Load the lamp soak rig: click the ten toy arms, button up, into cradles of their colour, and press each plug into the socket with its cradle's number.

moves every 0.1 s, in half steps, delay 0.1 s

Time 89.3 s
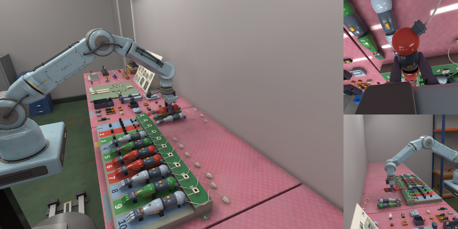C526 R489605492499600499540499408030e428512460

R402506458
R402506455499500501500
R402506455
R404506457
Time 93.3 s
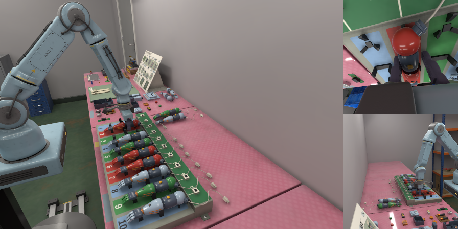C526 R441616473501600498540498409041e411491457

R497480506500500500503
R500464503500500500507
R506446503
R515434510
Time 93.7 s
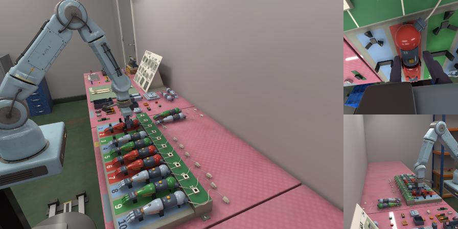C526 R441611474501600498540498409048e406487455

R543454525
R571480540
R584498547
R585502549501500501500
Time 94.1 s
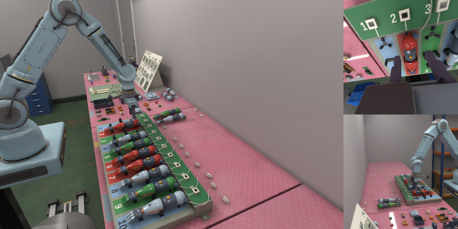C526 R450602479501600498540498408048e407487455

R586504550
R586504550
R585506549501500499500
R585510549
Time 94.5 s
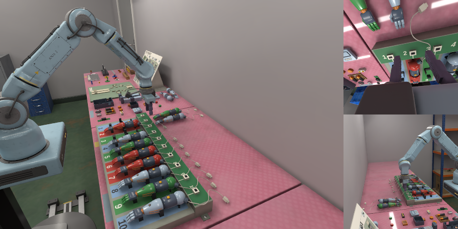C526 R469603490500600498540498408048e417498459

R584518547503500500500
R582526546
R577534543
R566538537501502499500
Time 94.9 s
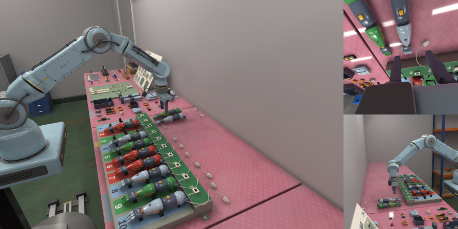C526 R488606500500600499541499409048e427515464

R549532528
R531522518
R514510509
R506504503
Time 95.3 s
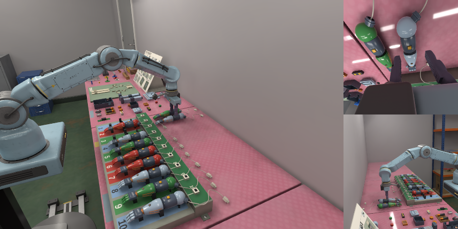C526 R499613506500600499540500408048e434531468

hold
hold
R500512500501500499497
R500524497501500499495
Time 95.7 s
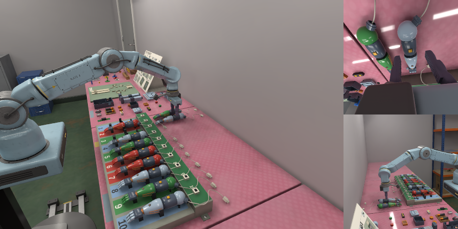C526 R500614506500600500540500408048e434533468

R502534496
R502538496
R502536496
R502524496
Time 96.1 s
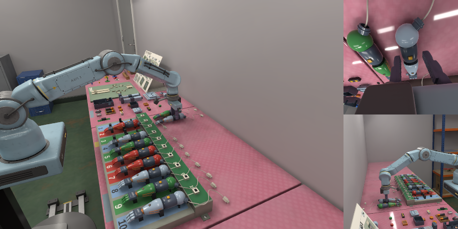C526 R500620506501600500540500408043e435536468

R500512497
hold
hold
R500500500500500500460
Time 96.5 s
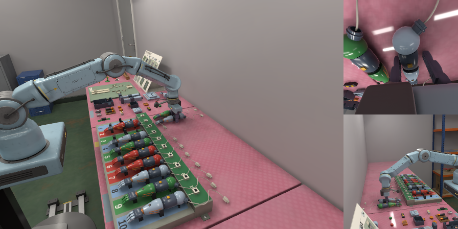C526 R500624505501600500540500408043e436537468

R500500500500500500460
R500500500500500500460
R500500500500500500467
hold
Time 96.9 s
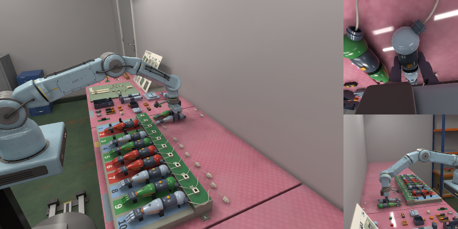C526 R500624505501600500540500408031e436537468

hold
hold
hold
R500482500
R500460500
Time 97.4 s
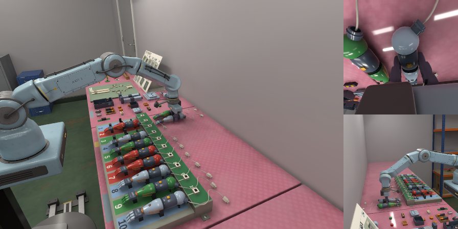C526 R500624505501600500540500408030e436537468

R499434501
R491420503
R462430509499500501500
R429454512497500503500
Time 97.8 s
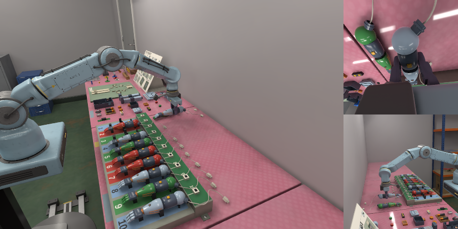C526 R499611505501600500540500408030e433529467

R408480508496500504500
R401496495
R402502478
R403504465499500501500
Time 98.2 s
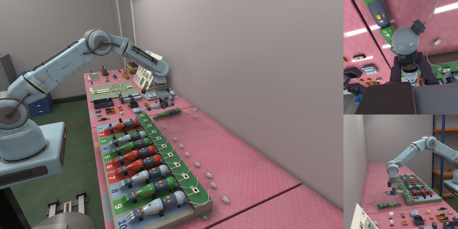C526 R478605506499600498540499408030e420508468

R405506458
R406508457
R406506457
R406506457
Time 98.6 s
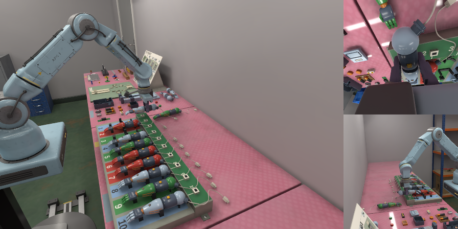C526 R460606499499600498539499408030e413498465

R412506460
R417506463
R437504472
R459502481
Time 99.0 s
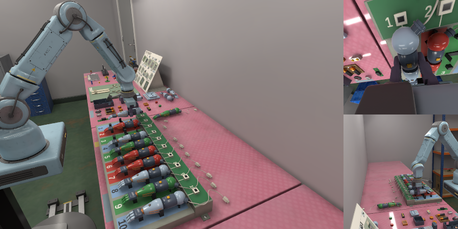C526 R440608490499600498539499408030e404490462

R480502491
hold
R500500500
hold
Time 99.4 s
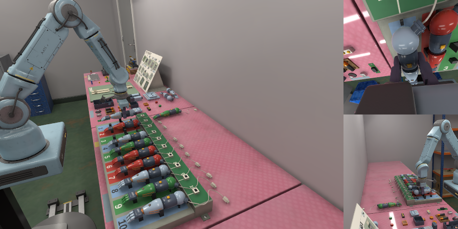C526 R434608488498600498539499408030e402488462

hold
hold
hold
hold
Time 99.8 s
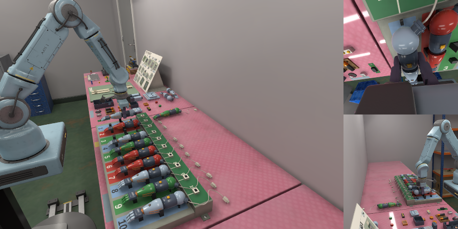C526 R434608488498600498539499408030e402488462

hold
hold
R501514501
R501530501501500501500
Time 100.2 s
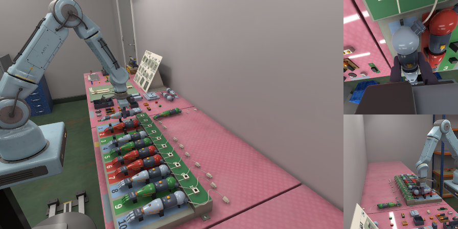C526 R434608488498600498539499408030e402488462

R501538501
R501534499
R500530500
R500522500501502499500
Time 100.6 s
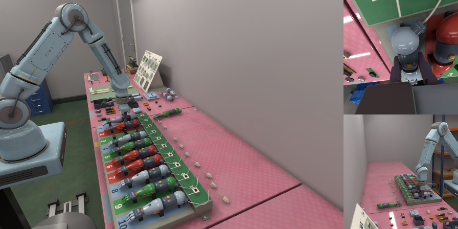C526 R435615488498600498540500408030e406492464

R500520500
hold
hold
R500508500501500501500
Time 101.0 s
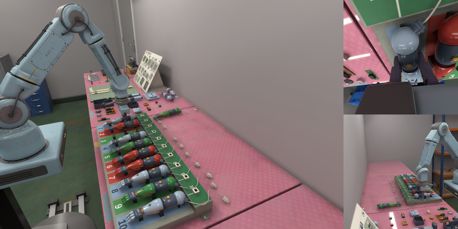C526 R435616488499600499539499408030e406492465

R500500500500500500500
R500496500
hold
hold
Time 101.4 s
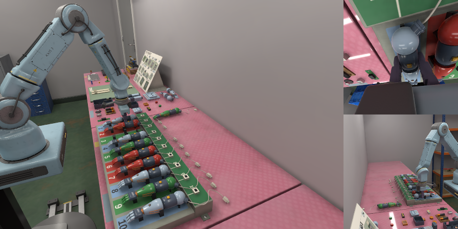C526 R435616488499600499539499408030e405492465

R500500500
R500502500500500500510
hold
hold
hold
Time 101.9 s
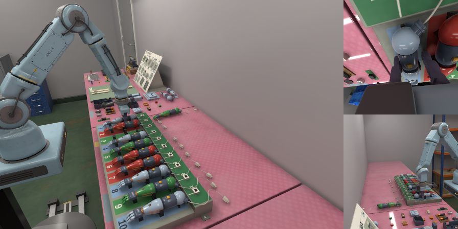C526 R435616488499600499539499408041e405492465

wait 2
R500498503
R497494506500500500503
R497480506
R500464503500500500507
R508444506
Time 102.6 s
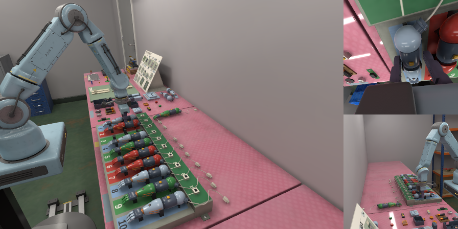C526 R434614489499600499539499408044e404491465

R521436513
R547456530500498500500
R572484547500496500500
R584502553500496500500
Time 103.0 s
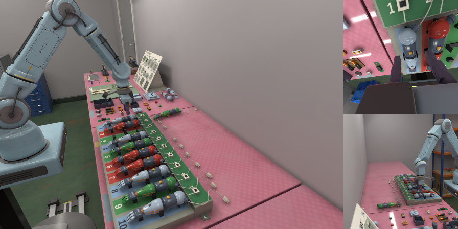C526 R440602492500600499540499408048e401487461

R584502553501496499500
R586502553503496500500
R588504555
R585506555500498500500
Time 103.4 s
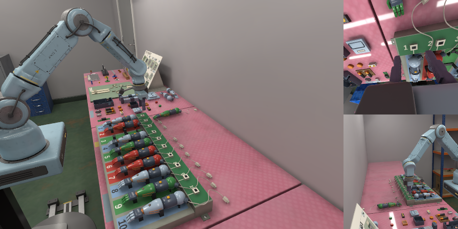C526 R458602504499600499543500410048e411497466

R584508553501496499500
R584518553501496499500
R578526550501496499500
R567532544
